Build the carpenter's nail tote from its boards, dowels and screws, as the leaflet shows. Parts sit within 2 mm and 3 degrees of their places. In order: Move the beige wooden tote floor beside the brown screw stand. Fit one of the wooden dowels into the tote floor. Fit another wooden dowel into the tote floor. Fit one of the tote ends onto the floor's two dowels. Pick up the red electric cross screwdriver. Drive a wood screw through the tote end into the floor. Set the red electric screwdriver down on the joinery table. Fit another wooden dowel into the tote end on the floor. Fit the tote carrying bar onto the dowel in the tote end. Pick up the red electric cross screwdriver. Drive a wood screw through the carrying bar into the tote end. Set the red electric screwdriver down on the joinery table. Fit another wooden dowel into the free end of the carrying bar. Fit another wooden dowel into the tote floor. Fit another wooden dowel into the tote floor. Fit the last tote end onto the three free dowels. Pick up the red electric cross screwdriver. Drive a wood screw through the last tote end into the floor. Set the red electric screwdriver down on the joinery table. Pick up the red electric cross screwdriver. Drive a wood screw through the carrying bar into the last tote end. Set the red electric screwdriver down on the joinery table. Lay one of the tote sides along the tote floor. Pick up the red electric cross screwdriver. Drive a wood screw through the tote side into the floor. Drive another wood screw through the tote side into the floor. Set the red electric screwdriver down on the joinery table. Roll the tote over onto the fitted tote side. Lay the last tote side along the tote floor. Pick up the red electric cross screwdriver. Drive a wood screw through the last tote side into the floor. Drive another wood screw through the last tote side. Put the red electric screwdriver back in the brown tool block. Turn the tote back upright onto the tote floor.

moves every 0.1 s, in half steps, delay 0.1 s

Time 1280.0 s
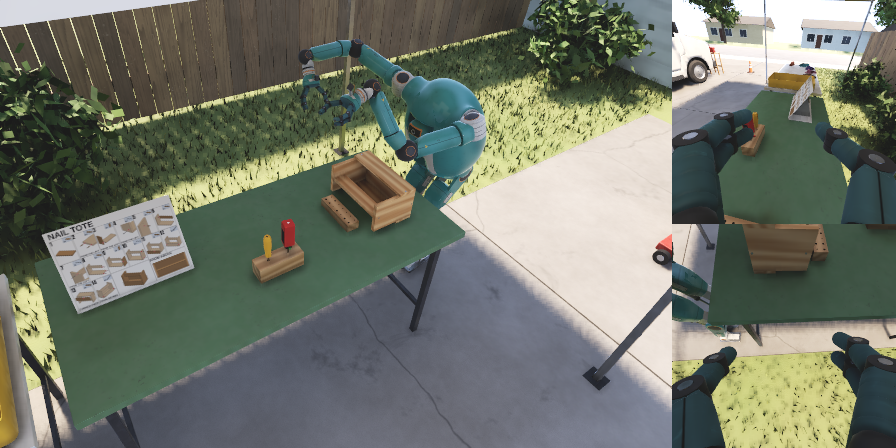C542 R488771760526579445416491447106t500438646i512561647m488561646e536727833 L503717638428521433432499573069t500544645i512457646m488458646e587762654

B512533500
B512531500
B511528500
B510526500
B508523500
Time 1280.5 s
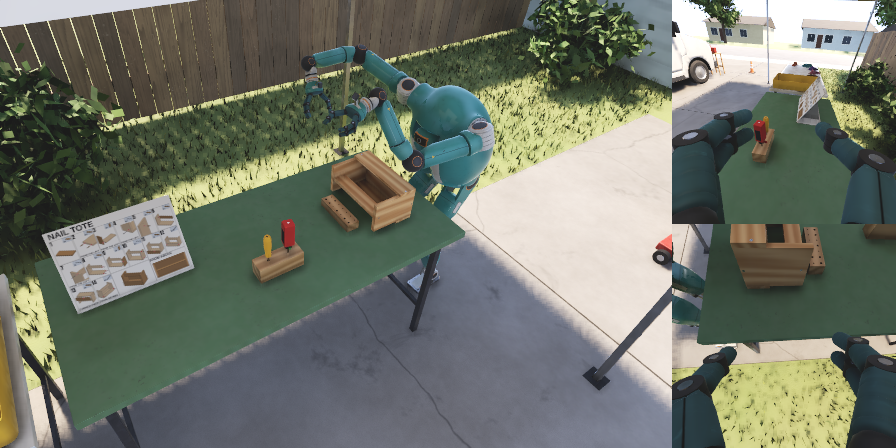C542 R492771743526579445416491447106t500438646i512561647m488561646e540727816 L507717622428521433432499573069t500544645i512457646m488458646e591762637

B507521500
B506518500
B505514500
B504510501
B503507500
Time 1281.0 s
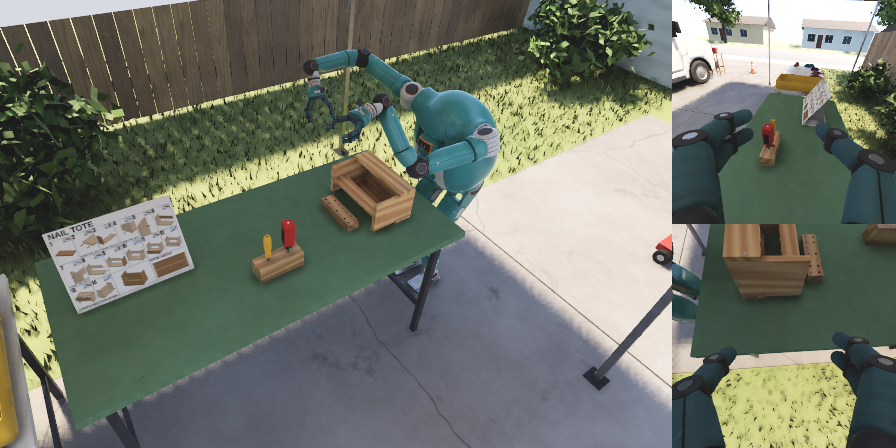C542 R494771734526579445416491447106t500438646i512561647m488561646e542727807 L510717612428521433432499573069t500544645i512457646m488458646e594762628

B502504500
hold
hold
hold
Le504492487
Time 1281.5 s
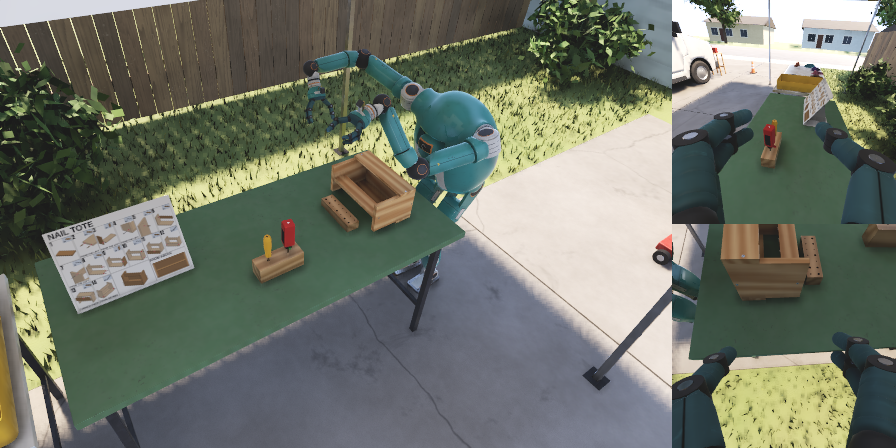C542 R494771733526579445416491447106t500438646i512561647m488561646e542727806 L510717612428521433432500573069t500544645i512457646m488458646e594762627

Le510474465
Le517460450
Le519454448
Le520450453
Le520448457
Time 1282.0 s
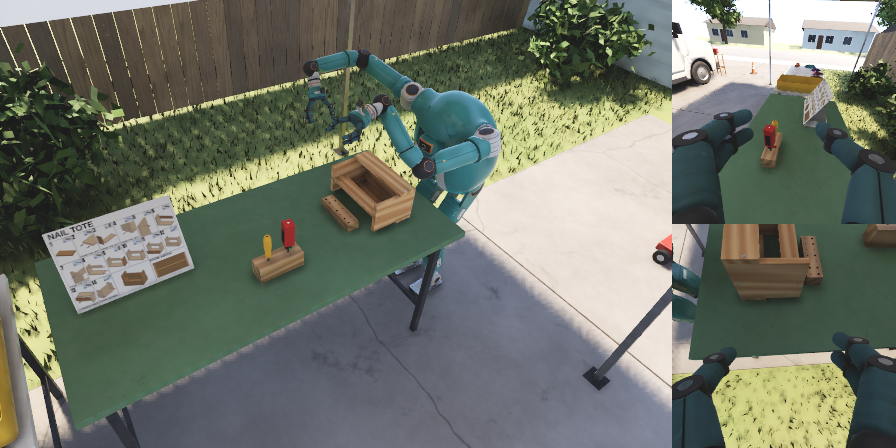C542 R494771733526579445416491447106t500438646i512561647m488561646e542727805 L510717611429521433432500573069t500544645i512457646m488458646e598752616

Le521444461
Le522442467
Le523438473
Le519446481
L500502500
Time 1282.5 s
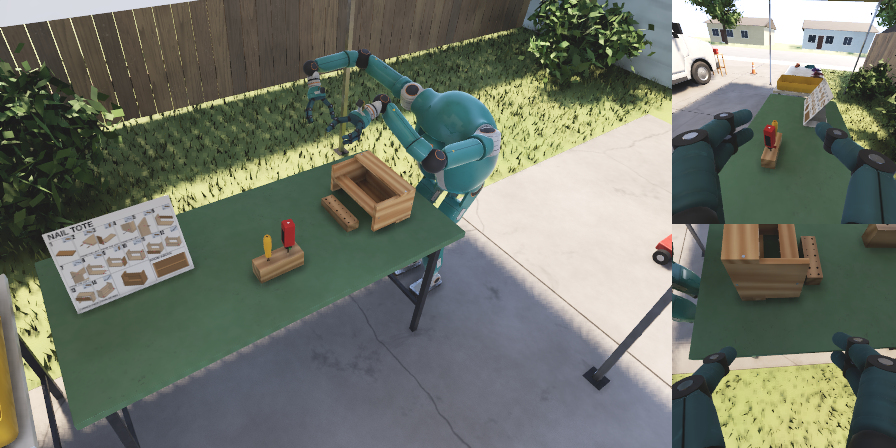C542 R494771733526579445416491447106t500438646i512561647m488561646e542727805 L510717611429520433432499573069t500544645i512457646m488458646e604737608

hold
hold
hold
R497498483502504488500t500505500i500497500m500495500 L515508492506506499500t500495500i500504500m500504500
R491498468502510476500t500513500i500489500m500488500 L533516483514510498500i500505500m500505500
